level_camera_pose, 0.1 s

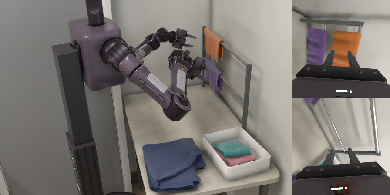R 274 741 1565, 81 58 11, 59 -79 -19, 43. L 233 693 1964, 85 38 37, 35 -93 15, 43. Base. Camera 1081, -3 47 88, 100 7 0
R568685641581558511559421481043 L558673741585538537535407515043 B500500500

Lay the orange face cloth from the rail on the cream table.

R568684643581557513558420483043 L558673742585537537534407515043
